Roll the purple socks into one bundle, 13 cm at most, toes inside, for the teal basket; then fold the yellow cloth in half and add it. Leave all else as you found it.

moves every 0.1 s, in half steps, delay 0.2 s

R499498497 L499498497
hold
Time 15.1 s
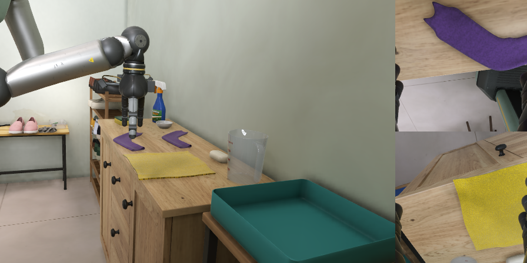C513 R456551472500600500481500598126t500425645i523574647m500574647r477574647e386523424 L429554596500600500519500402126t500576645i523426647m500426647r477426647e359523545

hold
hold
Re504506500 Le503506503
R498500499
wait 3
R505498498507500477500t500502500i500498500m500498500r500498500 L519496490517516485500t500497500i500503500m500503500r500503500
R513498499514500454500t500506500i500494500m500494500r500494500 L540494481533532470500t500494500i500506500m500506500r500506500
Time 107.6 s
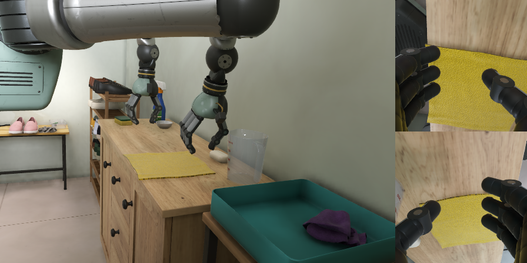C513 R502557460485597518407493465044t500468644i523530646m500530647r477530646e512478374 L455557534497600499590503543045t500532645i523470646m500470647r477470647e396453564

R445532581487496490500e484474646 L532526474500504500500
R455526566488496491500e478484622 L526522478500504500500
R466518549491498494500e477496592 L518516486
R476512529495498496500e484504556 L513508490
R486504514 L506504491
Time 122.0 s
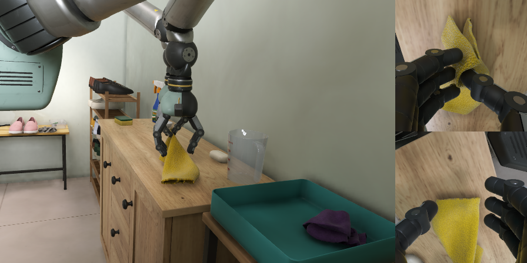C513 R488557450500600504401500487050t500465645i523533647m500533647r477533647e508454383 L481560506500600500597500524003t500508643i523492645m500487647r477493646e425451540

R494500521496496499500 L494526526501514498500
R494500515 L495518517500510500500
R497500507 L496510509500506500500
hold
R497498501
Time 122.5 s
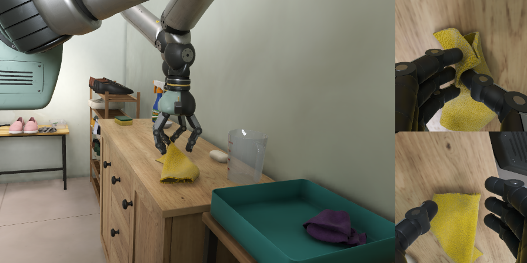C513 R487558454500600500401500485050t500465645i523533647m500533647r477533647e508453391 L480567512500600500599500513003t500508643i523492645m500487647r477493646e424454543

hold
R497498501498500499500
R498498499
R498498499500500500500
hold
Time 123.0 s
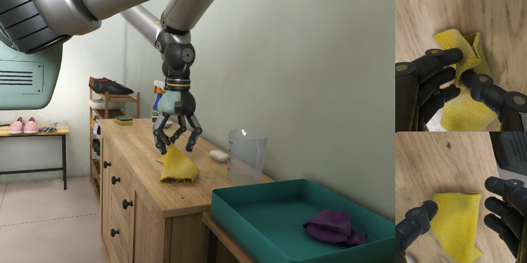C513 R487558455500600500401500485050t500465645i523533647m500533647r477533647e508453392 L480567512500600500599500513003t500508643i523492645m500487647r477493646e424454543

hold
R489514517501506496500t500504500i500496500m500496500r500496500
R482530536500512494500t500505500i500494500m500494500r500495500e503508563
R478542551499516491500t500505500r500495500e500514592
R475548559500518489500t500505499i500497499m500497499r500498500e497524602
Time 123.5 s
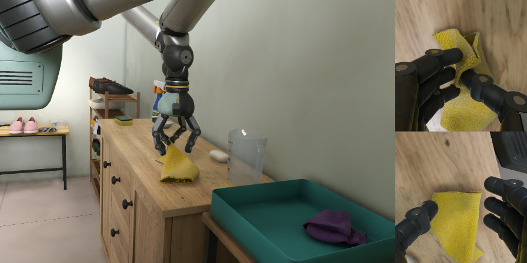C513 R485561458502600500401502489046t500467645i523531647m500531647r477530647e508454398 L480567512500600500599500513003t500508643i523492645m500487647r477493646e424454543

R472552560501520487500t500502500r500499500e493532605
R474552554503518488500r500499500e488536596
R480548541503514493500e488534575
R489544523502508494500
R496540509501504496500
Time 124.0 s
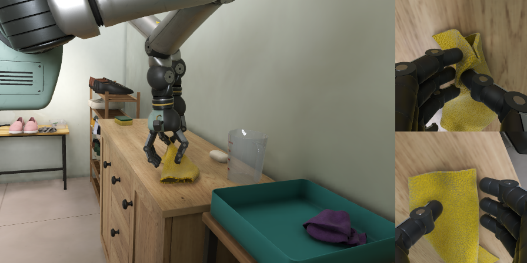C513 R479575473512599499401512506039t500471645i523527646m500528646r477528647e506461424 L480567512500600500599500513003t500508643i523492645m500487647r477493646e424454543

R499536502
R498530499
R499522497t500502500i500499500m500499500r500498500
R499512497m500500501r500499499
R503506499499500502500t500507498i500498500m500498500r500497499
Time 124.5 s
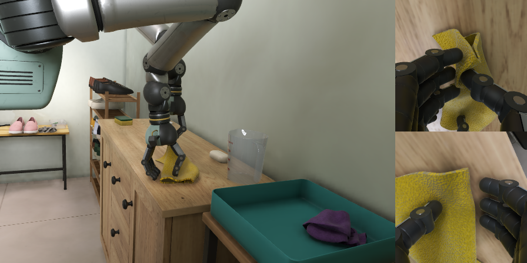C513 R478584474513599499401513508039t500471645i523527646m500527646r477527646e506468429 L480567512500600500599500513003t500508643i523492645m500487647r477493646e424454543

R505506498t500511497i500495500m500495500r500495499
R505506498501500503500t500511496m500495499r500495499
R505506498501500503500t500513496i500493499m500492499r500493499
R505504498501500503500t500511497i500493499m500493499r500493499
Rt500509498i500494499m500494499r500494499
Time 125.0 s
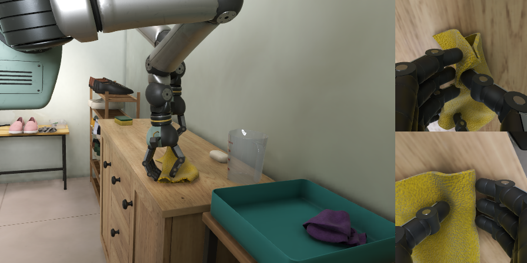C513 R479585474510599499401510508025t500480642i523523645m500523645r477522645e507469427 L480567512500600500599500513003t500508643i523492645m500487647r477493646e424454543

R503502497501500503500t500507498i500494499m500495499r500494499
Rt500506499i500495500m500495500r500495500
R501500496501500503500t500505499i500495500m500495500r500495500
R501500498t500505499i500496500m500495500r500496500
R503500499499500502500t500505499i500496500m500495499r500496499
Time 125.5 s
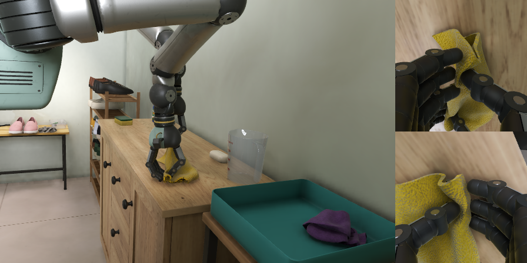C513 R480585474508600500401508508008t500490640i523515644m500516645r477514645e508469425 L480567512500600500599500513003t500508643i523492645m500487647r477493646e424454543

R503502499499500504500t500506499m500494499r500496499
R503502499500500504500i500496499r500496499
Rt500506498m500493499r500496499
R501502498t500506498i500496499r500496499
R501502498499500502500m500492498r500496499
